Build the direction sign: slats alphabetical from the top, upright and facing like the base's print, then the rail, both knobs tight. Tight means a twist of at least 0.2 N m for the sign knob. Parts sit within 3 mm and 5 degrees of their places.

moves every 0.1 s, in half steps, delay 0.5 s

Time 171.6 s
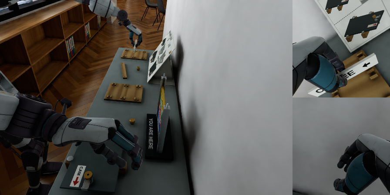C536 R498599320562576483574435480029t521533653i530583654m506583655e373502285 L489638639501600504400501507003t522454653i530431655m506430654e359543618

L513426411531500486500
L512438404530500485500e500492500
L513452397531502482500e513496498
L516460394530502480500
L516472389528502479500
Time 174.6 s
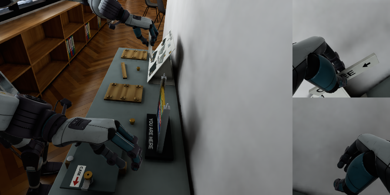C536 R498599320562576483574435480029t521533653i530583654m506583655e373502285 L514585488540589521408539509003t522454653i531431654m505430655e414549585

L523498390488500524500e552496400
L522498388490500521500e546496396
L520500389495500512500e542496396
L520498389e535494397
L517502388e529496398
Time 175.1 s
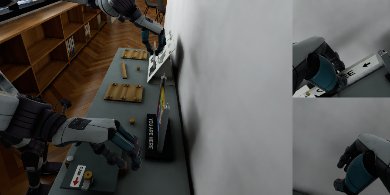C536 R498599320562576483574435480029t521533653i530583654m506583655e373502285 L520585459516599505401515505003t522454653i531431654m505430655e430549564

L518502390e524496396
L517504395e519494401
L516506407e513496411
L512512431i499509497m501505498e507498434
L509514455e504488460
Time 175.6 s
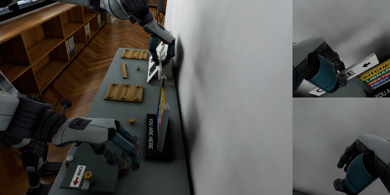C536 R498599320562576483574435480029t521533653i530583654m506583655e373502285 L525585430502600499400502504003t522454653i531431654m505430655e442547537

L506518472e504484478
L505514479498500496500e504484485
L503510487e503492492
hold
hold
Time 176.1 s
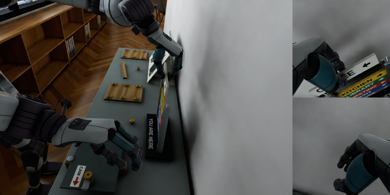C536 R498599319562576483574435480029t521533653i530583654m506583655e373502285 L529588406502600500400502504003t522454653i530431655m506430655e447545511

hold
hold
hold
L499506503500500496500e499496507
L497512504499498494500e500492513
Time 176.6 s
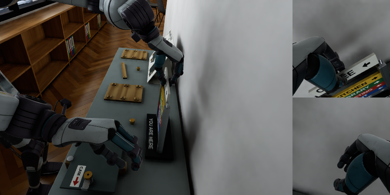C536 R498599319562576483574435480029t521533653i530583654m506583655e373502285 L529590403504600499400504504003t522454653i530431655m506430655e448543509

L497516504498498492500e500496513
L496518502499500494500
L498516501
L500516500
L500514500
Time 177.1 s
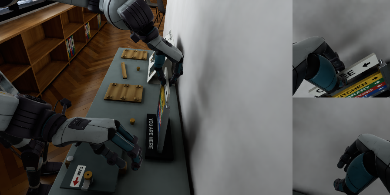C536 R498599319563576483574435480029t521533653i530583654m506583655e373502285 L529591403506600499400506504003t522454653i530431655m506430655e448542510

L500514500
hold
hold
hold
L498486501
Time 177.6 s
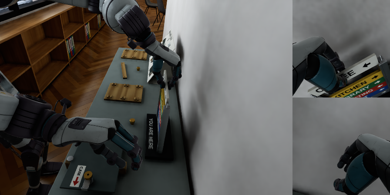C536 R498599319562576483574435480029t521533653i530583654m506583655e373502285 L529595403509600498400509504003t522454653i530431655m506430655e447544511

L498474501
L500472500496500500500
L501484502492500502500
L501494502490500503500
L501498502489500501500
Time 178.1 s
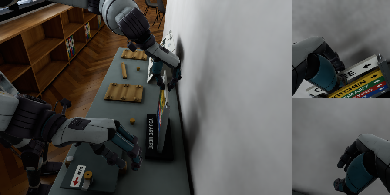C536 R498599320562576483574435480029t521533653i530583654m506583655e373502285 L529596404509600499400509504003t522454653i530431655m506430655e447544511

L501502502489500501500
L499504503492500502500
L501500502494500501500
L500500500
L500500500
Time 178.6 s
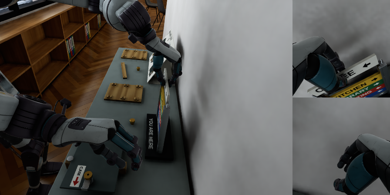C536 R498599320562576483574435480029t521533653i530583654m506583655e373502285 L529592403508599492400508503003t522454653i530431655m506430655e447545514

hold
L500498500502500499500
L500500500504500500500
L501500497507500501500
L500502496510500502500e504482482
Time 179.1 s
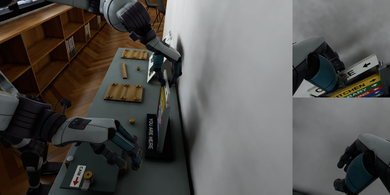C536 R498599320562576483574435480029t521533653i530583654m506583655e373502285 L529592404507599488400508503003t522454653i530431655m506430655e447547516

L500506496510502502500
L499512498
L500516500502500499500t502487496m500506497
L501516502
L500514500
L500510500
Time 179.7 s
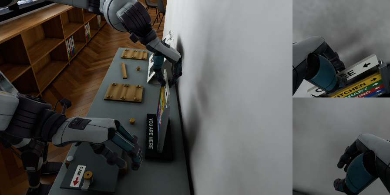C536 R498599320562576483574435480029t521533653i530583654m506583655e373502285 L529592404507599492400507503003t522454653i530431655m506430655e447545514

hold
hold
hold
L500514500
L500528500
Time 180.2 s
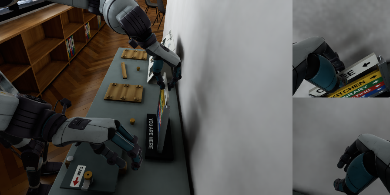C536 R498599320562576483574435480029t521533653i530583654m506583655e373502285 L529596404507600495400507504003t522454653i530431655m506431655e447546512

L500534500
L500526500
L498522501
L498518501e499502498
hold
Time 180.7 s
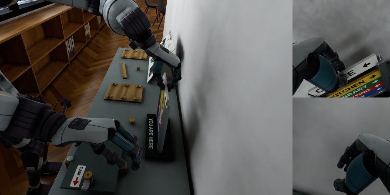C536 R498599320562576483574435480029t521533653i530583654m506583655e373502285 L529598403507600495400507504003t522454653i530431655m506431655e447548512

hold
hold
hold
Lt501490497i499507497m500504498
Lt500496499i500502499m500501499
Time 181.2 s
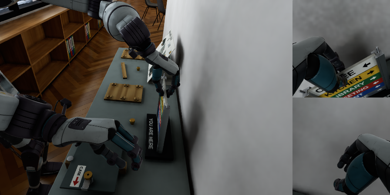C536 R498599320562576483574435480029t521533653i530583654m506583655e373502285 L529604403507600495400507504003t522454653i530431655m506431655e446549512

Lt500501500i500499500m500499500
hold
Lt500501500m500499500
Lt500501500i500499500
Lt500503500i500497500m500497500
Lt500507500i500492500m500493500
Lt500510500i500490500m500490500
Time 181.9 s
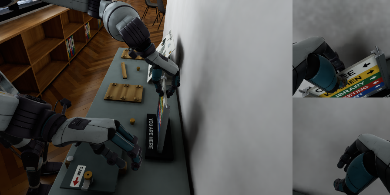C536 R498599320562576483574435480029t521533653i530583654m506583655e373502285 L529604403507600495400507504007t522456653i530429655m505429655e446550512

Lt500511500i500489500m500489500
Lt500511500i500490500m500489500
Lt500509500i500491500m500491500
Lt500505500
hold
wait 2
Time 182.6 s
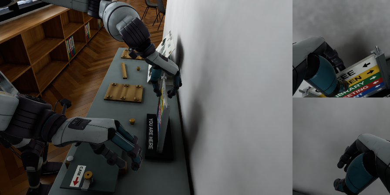C536 R498599320562576483574435480029t521533653i530583654m506583655e373502285 L529604403507600495400507504030t521468653i530417655m505417655e446550512

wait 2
L500496500
L500480500
L496460500
L474450502
L447456502
L417480504e497492535
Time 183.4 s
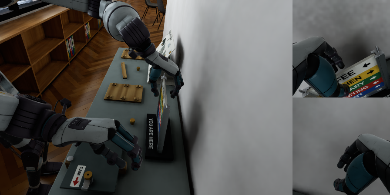C536 R498599320562576483574435480029t521533653i530583654m506583655e373502285 L529604403507600495400507504044t521474653i530410655m505410655e446549512

L399506508501500502500e494504541
L395526528e491518554
L404534549502498504500e486524565
L429536576502496504500e480522580
L452534596502496504500e473518590
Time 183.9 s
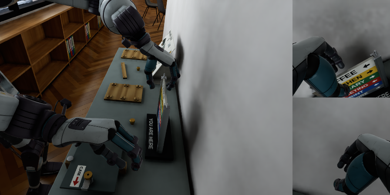C536 R498599319562576483574435480029t521533653i530583654m506583655e373502285 L519595404508600494400508504044t521474653i530409655m505409655e446546517

L469538607502496504500e468518597
L475536611502496504500e464516597
L480534611502494504500e459512597
L480534611503494501500e454512595
L479536609501494493500e448514596
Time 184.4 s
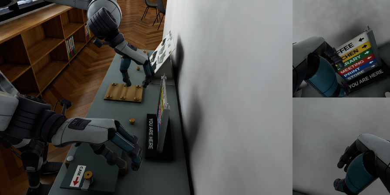C536 R498599319563576483574435480029t521533653i530583654m506583655e373502285 L499601415508600495400508502044t521474653i530409655m505410655e443550530

L477534610502496486500e440516598
L473536610503496479500e434520596
L474534609504494473500e430520591
L474536607505494470500e424524585
L475536607507494470500e421524578
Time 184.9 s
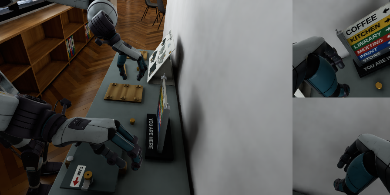C536 R498599319563576483574435480029t521533653i530583654m506583655e372502285 L493610446509600496400509497044t521474653i530409655m505410655e431555561

L474536607511494468500e420524572
L474538607513494469500e419522566
L476538608514494470500e422518559
L478536607514492475500e426512553
L480538607512492487500e429500549
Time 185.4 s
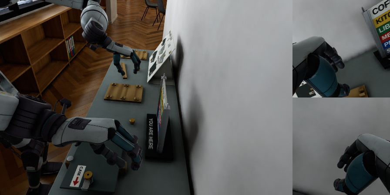C536 R498599320563576483574435480029t521533653i530583654m506583655e373502285 L488618472530596500405529494044t521474653i530409655m505409655e416559580

L483534607511492499500e433486549
L483532609505492513500e436470550
L483532609501492524500e438458549
L489526611496492531500e437448548
L487530612491492536500e437446543
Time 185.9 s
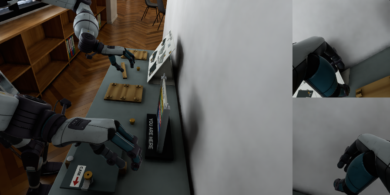C536 R498599320563576483574435480029t521533653i530583654m506583655e373502285 L482628503552585513415553494044t521474653i530409655m505409655e392564599

L486532610489494537500e437450539
L486530610487494536500e440452532
L488534605485496532500e448460526
L489542593483496529500e459470521
L492540569484498526500
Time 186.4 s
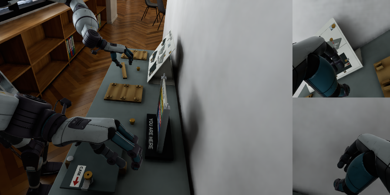C536 R498599320562576483574435480029t521533653i530583654m506583655e373502285 L477637531532593516407534488044t521474653i530409655m505409655e375553611

L498528546486498521500
L500516522
L499506507497500504500
hold
L500498500
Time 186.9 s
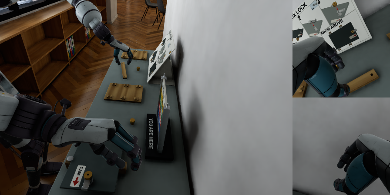C536 R498599320562576483574435480029t521533653i530583654m506583655e373502285 L473646555505600504402506482044t521474653i530409655m505409655e363544617

L501502502t500498500i500503500m500502500
L500512509t500496500
L499528516500502500500t500492499i500505499m500502499
L500544522500504500500t500499500i500501500m500501500
L501552524500504500500t500502500
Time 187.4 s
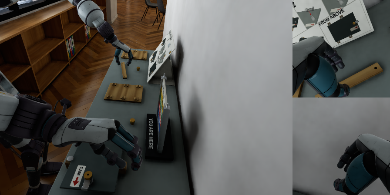C536 R498599319562576483574435480029t521533653i530583654m506583655e373502285 L472648558500600500402500482044t521474653i530409655m505409655e363544617

L500548518
L500536509e509510495
L501524502
L500514500
hold
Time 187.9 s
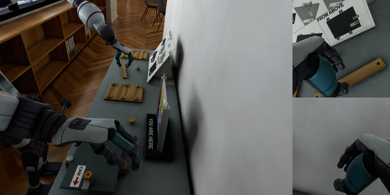C536 R498599320562576483574435480029t521533653i530583654m506583655e373502285 L472657562499600500401499484037t521470653i530413655m505412654e363546617

hold
L500500500
hold
hold
L500502500
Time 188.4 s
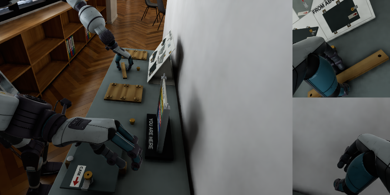C536 R498599319562576483574435480029t521533653i530583654m506583655e373502285 L472662563500600500401500484039t521472653i530413655m505412655e364548616

L500504500t500499500i500502500m500502500
Lt500496500i500506500m500505500
L500504500m500505500
Lt500496500i500506500m500505500
Lt500496500i500506500m500505500
Li500507500m500505500
Lt500496500i500507499m500505500
Lt500498500i500504499m500501500
Lt501491498i500507498m501502499
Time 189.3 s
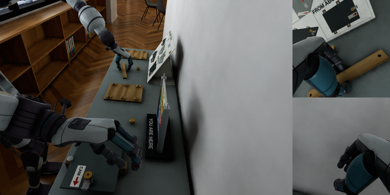C536 R498599319562576483574435480029t521533653i530583654m506583655e373502285 L473663563500600500401500484032t521469653i530416655m505416655e365548616

Lt501484496i500510497m501504498
Lt502482495i500511496m500505497
Lt501482495i499513496m500507497
hold
Lm500506498
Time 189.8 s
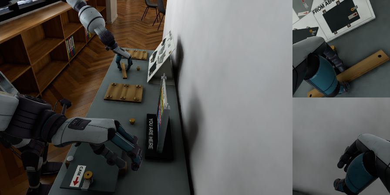C536 R498599319562576483574435480029t521533653i530583654m506583655e373502285 L473663563500600500401500484024t522466653i530422655m506421655e364548616

Lt502482495
L498500501
L498484501
L500460500
L504428494
L505408484e488458511
L513406460500502500500
L522414437
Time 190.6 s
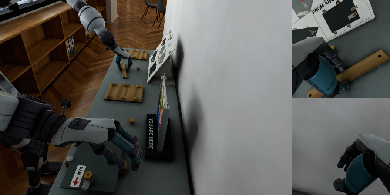C536 R498599319562576483574435480029t521533653i530583654m506583655e373502285 L472662563500600500401500484023t521465653i529422655m505422654e364548616

L528430419499504503500
L535438409499504503500e563486479
L535444406501504502500e572486475
L535442404501504502500e574486469
L533444405e573488468
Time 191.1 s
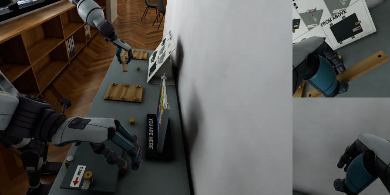C536 R498599320563576483574435480029t521533653i530583654m506583655e373502285 L474643558501600500401501485023t521465653i529422655m505422654e364541618

L534442407500504500500e574484465
L532446408e575486462
L534444407500504500500e575484458
L535440406e576480451
L534444407501504502500e576480446
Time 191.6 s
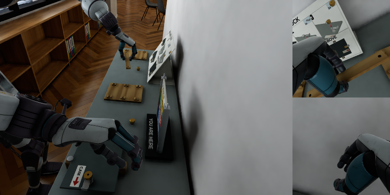C536 R498599320562576483574435480029t521533653i530583654m506583655e372502285 L483627535499600500401499488023t521465653i529422655m505422654e381537611

L535442404e575478444
L533446405500504500500e573478441
L534444407500504500500e570476438
L534444407e568474434
L536448403498504501500e567476428
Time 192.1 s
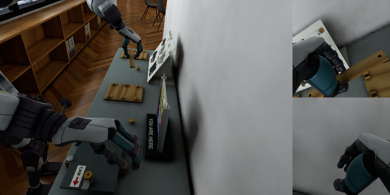C536 R498599320562576483574435480029t521533653i530583654m506583655e373502285 L491612511499600500400499490023t521465653i529422655m505422654e400533600

L535456401500504500500e565480425
L536460399500504500500e562482419
L535464397500504500500e561484416
L537470396e559486412
L538478393500504500500e554492408
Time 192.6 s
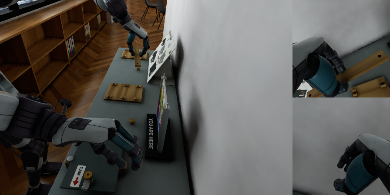C536 R498599320562576483574435480029t521533653i530583654m506583655e373502285 L500598486498600500400498493023t521465653i529422655m505422654e419527583

L538484393e550494403
L540488393499504498500e544496401
L537498392499504498500e542502401
L537500392499506498500e538506398
L538500393e533506396
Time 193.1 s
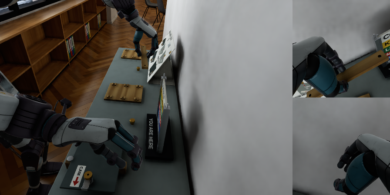C536 R498599320562576483574435480029t521533653i530583654m506583655e373502285 L509589460497600500400497496023t521465653i529422655m505422654e434523561

L539502395499504498500e526506393
L537502396499504498500e522508393
L535502401499504498500e517508395
L527508419e510510414
L522510442e506510436
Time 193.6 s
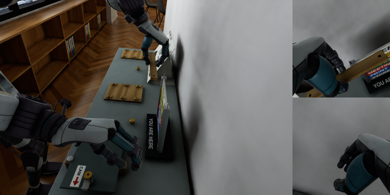C536 R498599319562576483574435480029t521533653i530583654m506583655e373502285 L519587432496600500400496500023t521465653i529422655m505422654e445523534

L515512463e503510458
L511512477
L507504487
hold
hold
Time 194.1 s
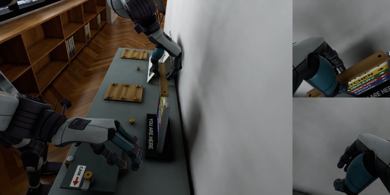C536 R498599319562576483574435480029t521533653i530583654m506583655e373502285 L528588407496600500400496503023t521465653i529422655m505422654e448525510

hold
hold
L500504500498500501500
L500508500
L500512500498502501500
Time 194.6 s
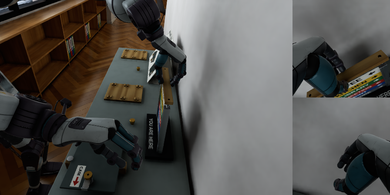C536 R498599320562576483574435480029t521533653i530583654m506583655e373502285 L530590403497600500400497503023t521465653i529422655m505422654e449526506

L500512500
L500512500
L500510500e499520498
L500510500e499528498
L500510500e499528498
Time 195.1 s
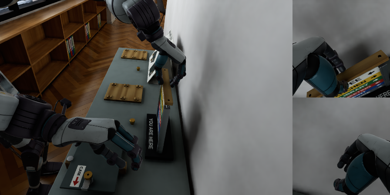C536 R498599320562576483574435480029t521533653i530583654m506583655e373502285 L530592403496600499400496503023t521465653i529422655m505422654e449528506

L500512500e500520500
L500510500
L498512501
L498510501
L500508500
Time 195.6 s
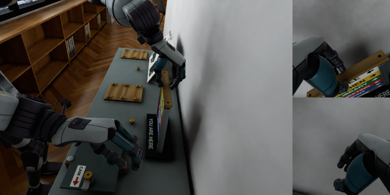C536 R498599320562576483574435480029t521533653i530583654m506583655e372502285 L530594403496600499400496504023t521465653i529422655m505422654e448533507

hold
hold
hold
Lt501486496i500509497m500504499
Lt500495499i500503499m500501500
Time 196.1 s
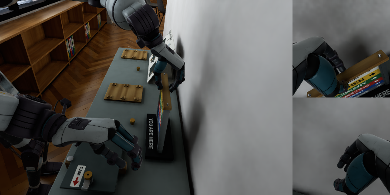C536 R498599320562576483574435480029t521533653i530583654m506583655e373502285 L530597403496600499400496504023t521465653i529422655m505422654e448535507

Lt500501500i500499500m500499500
hold
Li500499500m500499500
Lt500501500i500499500m500499500
Lt500502500i500497500m500497500
Lt500507500i500491500m500493500
Lm500492500
